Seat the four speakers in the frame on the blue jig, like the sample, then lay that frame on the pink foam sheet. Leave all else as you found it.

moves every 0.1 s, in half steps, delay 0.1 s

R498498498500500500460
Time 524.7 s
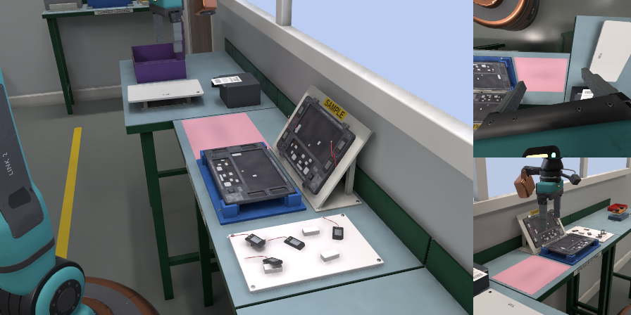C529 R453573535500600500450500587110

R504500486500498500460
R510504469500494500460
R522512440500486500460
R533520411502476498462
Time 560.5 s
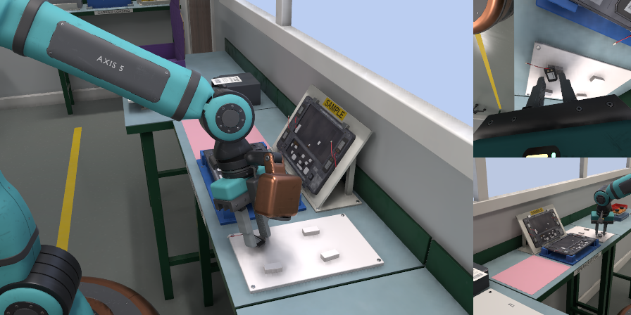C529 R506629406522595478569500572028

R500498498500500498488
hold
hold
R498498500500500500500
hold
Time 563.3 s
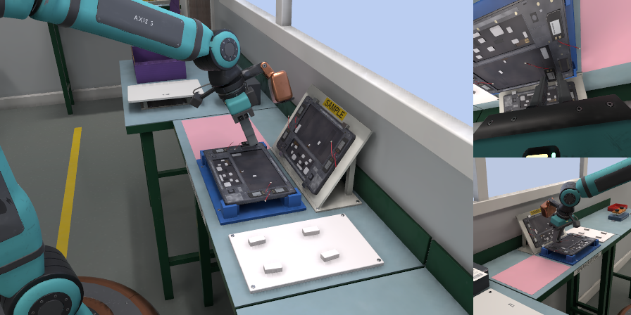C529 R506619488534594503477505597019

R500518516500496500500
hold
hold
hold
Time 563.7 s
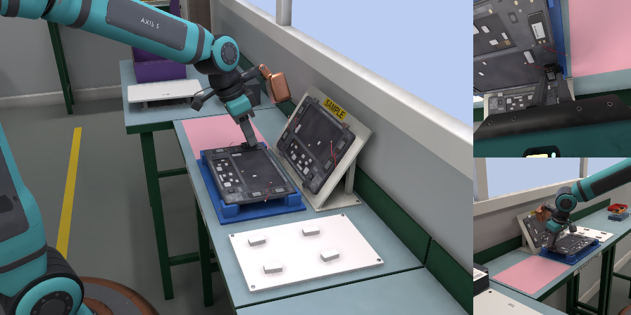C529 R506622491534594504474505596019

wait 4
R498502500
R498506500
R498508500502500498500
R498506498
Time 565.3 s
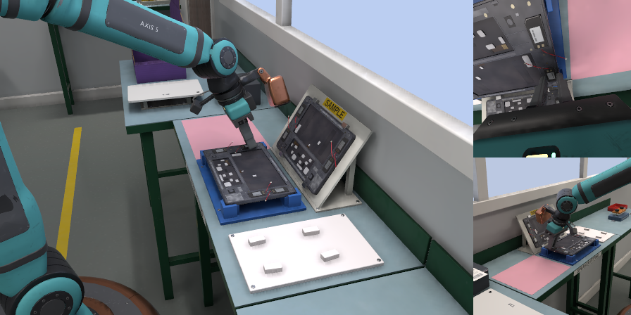C529 R505624491533594506474503596019

hold
hold
hold
R498500498500500500510
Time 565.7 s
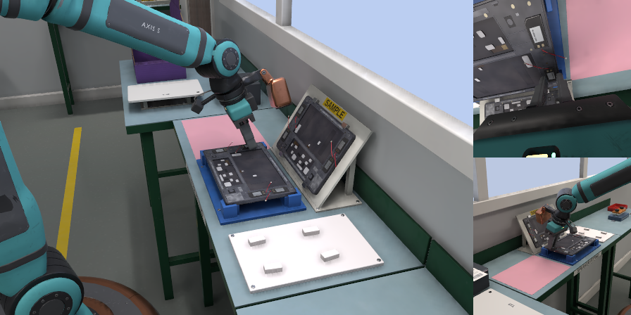C529 R505624491531595508474500597019

R498500498500500500505
hold
hold
R498490498
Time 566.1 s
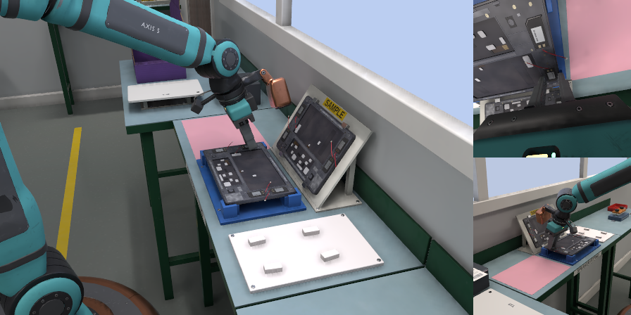C529 R505624491531595508474500597024

R495476493502504502500
R490464483505516505540
R484464470513534512540
R479472461520552515533
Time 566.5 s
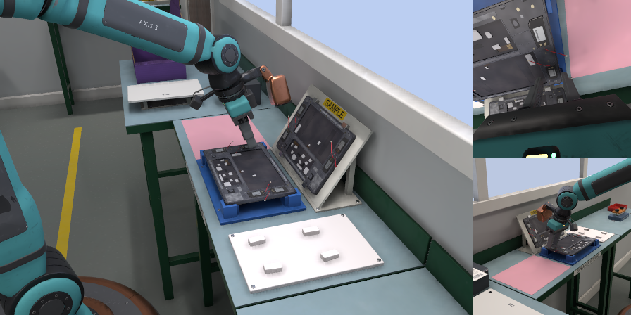C529 R504620489529595508481497598058

R475480457526566517500
R475488455530572516500
R474490452532576514500
R474494452531576512500
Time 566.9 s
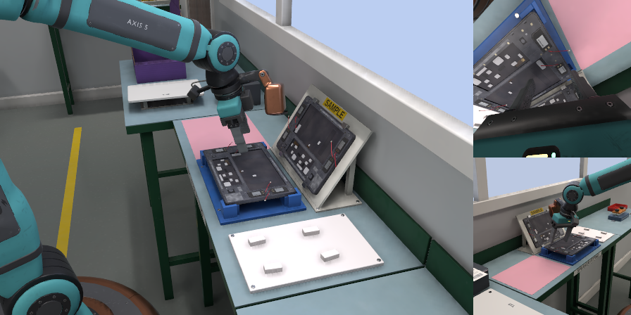C529 R500618482525596514519481596069

R474496452525578511500
R474496452516578516500
R473498454507578521500
R475498455500578528500
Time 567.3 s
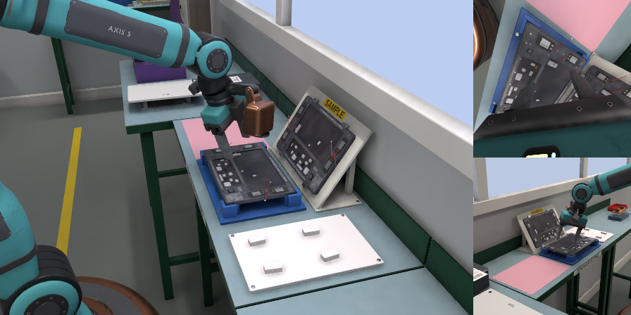C529 R496617475523596514559474576069

R475500457494576533500
R477500457489572537500
R477500459488568535500
R477504461490558529500
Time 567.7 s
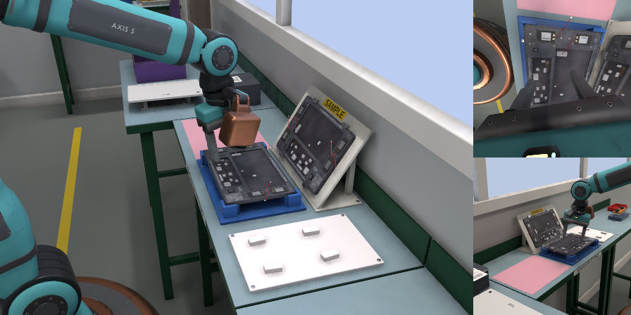C529 R492618468508600504589491546069

R478510463494544519500
R483514472497528512500
R490512483
R495508491
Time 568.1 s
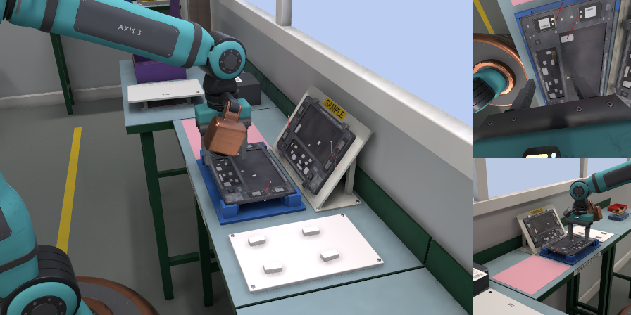C529 R490619463500600501596500526069

hold
hold
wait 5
R498510502
R498522502
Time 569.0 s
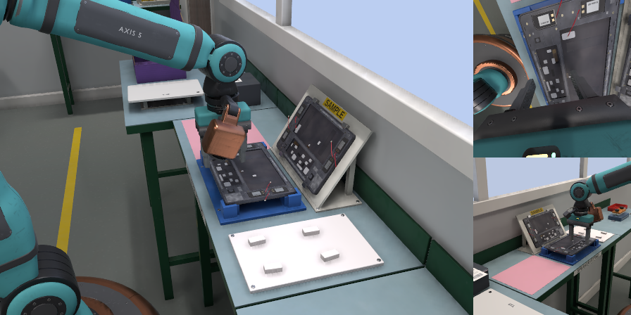C529 R490620463500600500596500526069

R498530502
R498526500
R498514500
hold
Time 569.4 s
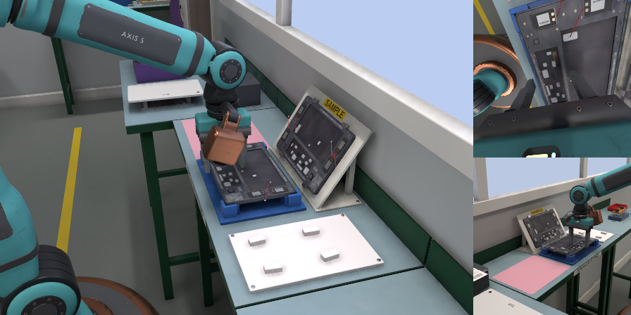C529 R489624463500600500596500526069

R498500500
R498498500500500500483
hold
hold
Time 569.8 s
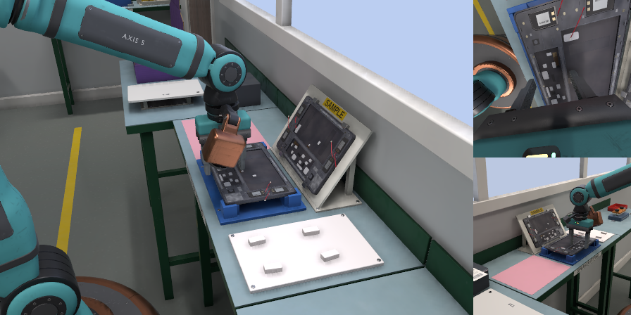C529 R489625463500600500596500526058

hold
R498498500500500500492
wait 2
R498486500
R498476504
R494464519
R489460541500500498500
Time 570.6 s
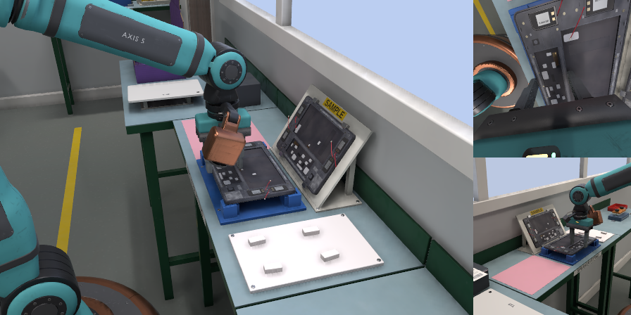C529 R489623463499600500596501526058

R483466570
R478478596
R473488618
R472494627
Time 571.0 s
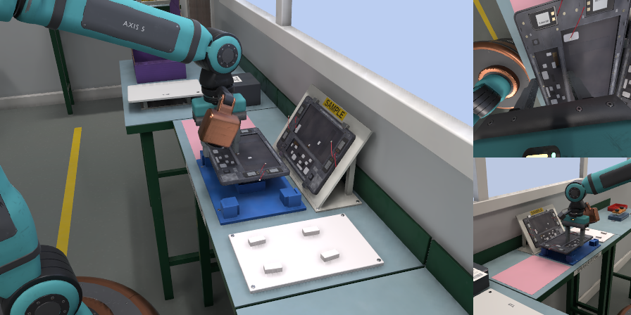C529 R487619475500600500597500526058

R469496633
R469496633
R469498635
R469496635
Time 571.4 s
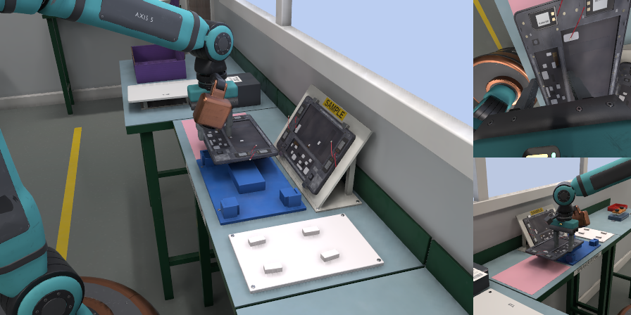C529 R482618498500600499597500526058

R469498635
R469500633
R470512623
R474528608
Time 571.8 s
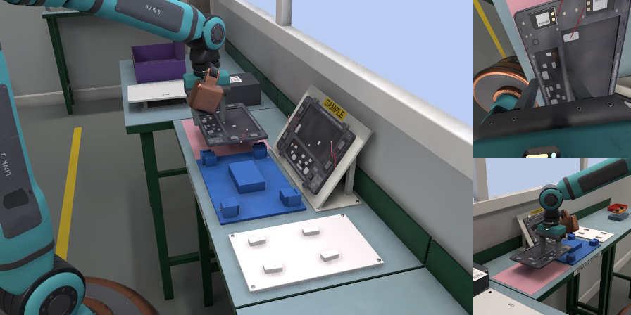C529 R477619520500600499597500526058

R482546576
R490554547502500500500
R496552520
R497540506
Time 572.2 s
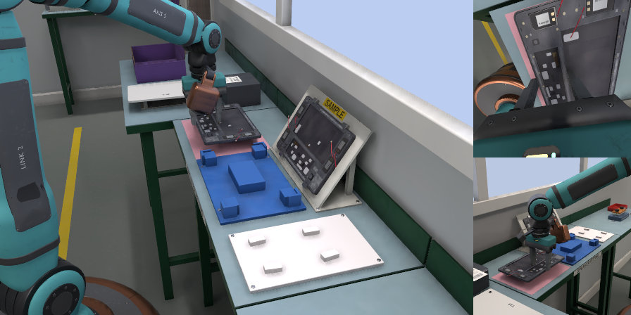C529 R475627530500600500597500526058

R498524500
hold
hold
hold
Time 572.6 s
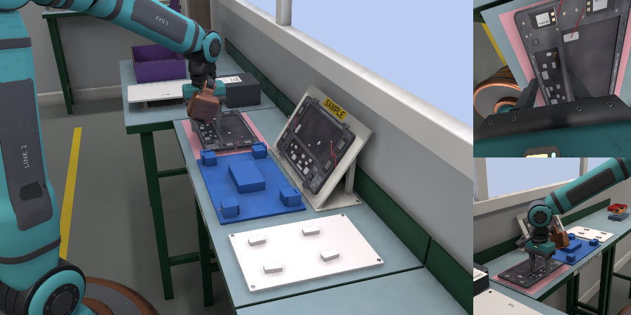C529 R474631530499600500597500526058

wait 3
R500494496
hold
hold
R502502496
R502508496
R502512496
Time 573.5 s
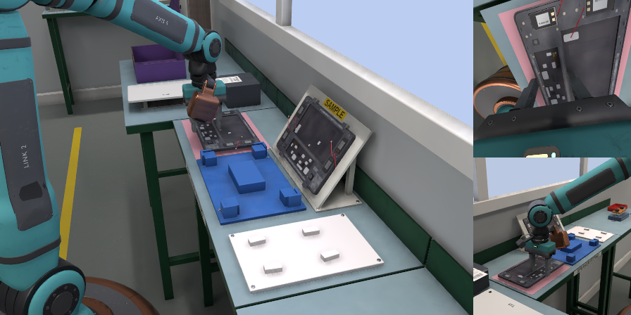C529 R475631530499600500597500526058

R500510496
hold
hold
hold
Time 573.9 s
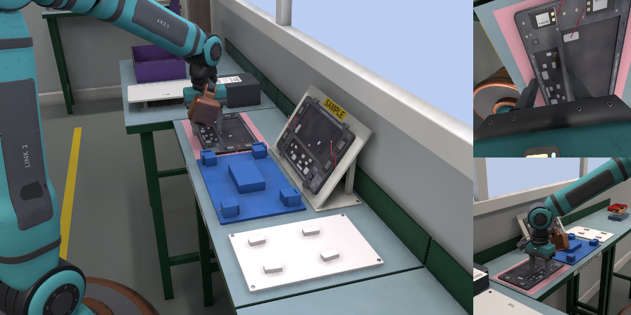C529 R475633530500600500597500526058

hold
R500498498500500500510
hold
hold
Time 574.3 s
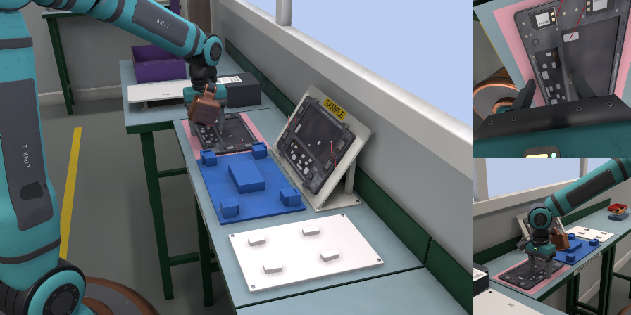C529 R475633530500600500597500526068

hold
R498488498
R498470498
R493448491507500495500
R486428480518500488500
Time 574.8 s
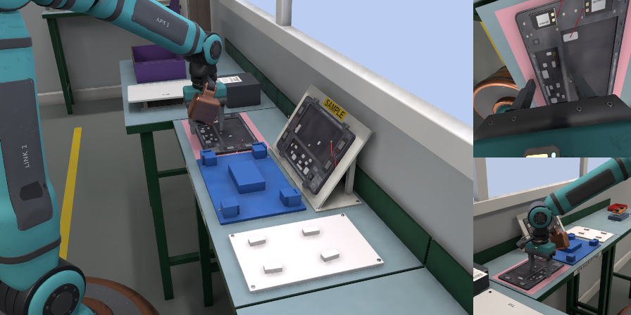C529 R475630530500600500597500526068

R476420465531500480500
R471418456537500474500
R470426452537500474500
R471436454529500479500
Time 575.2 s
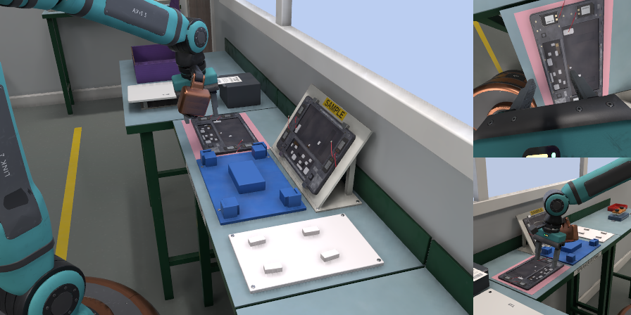C529 R471617524512598518596484525068

R476454463520500486500
hold
hold
hold
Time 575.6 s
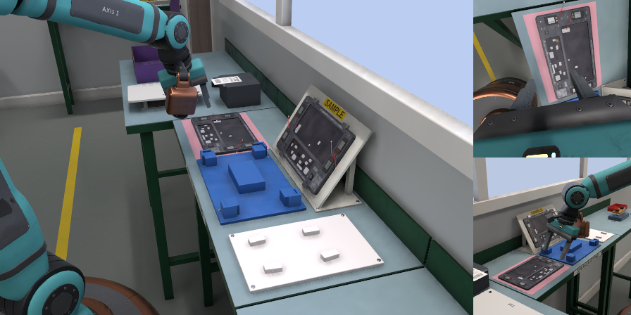C529 R468612519518595526594476523068

hold
R498496498
hold
hold
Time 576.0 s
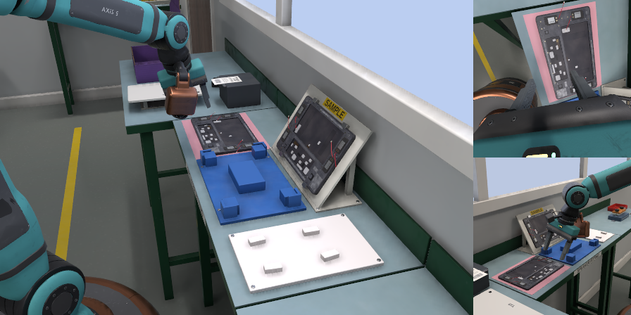C529 R468612519518595526594476523068

hold
hold
hold
hold
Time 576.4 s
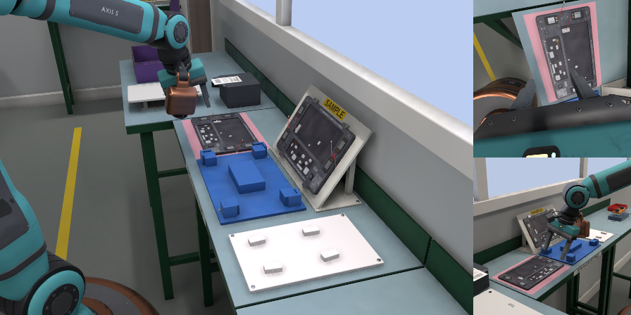C529 R468612519518595526594476523068

done
